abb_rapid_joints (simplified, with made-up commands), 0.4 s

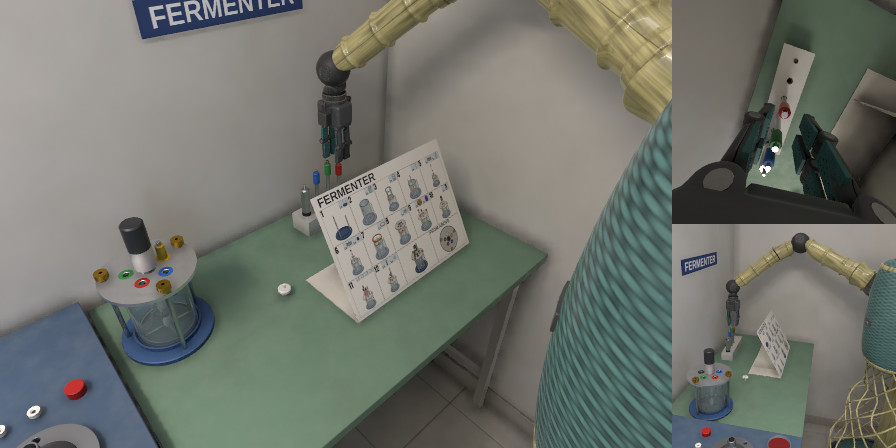R joints 119 37 16 74 -42 -52 104, 847 -524 202, -1 -1 -100, -98 18 1, 36. Torso joints 750. Base. Camera 208 408 784, 46 -66 -59, -83 -56 -2
MoveAbsJ [119.1,36.7,16.1,74.4,-42.5,-51.6,104.4], v10, fine, tool0;
g_MoveTo 35.5;
Set_torso [749.8];
Set_base [0.0,0.0,0.0];

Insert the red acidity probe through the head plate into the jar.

MoveAbsJ [117.4,36.3,16.3,73.5,-42.0,-50.7,104.1], v50, fine, tool0;
Set_base [-0.1,0.0,0.0];
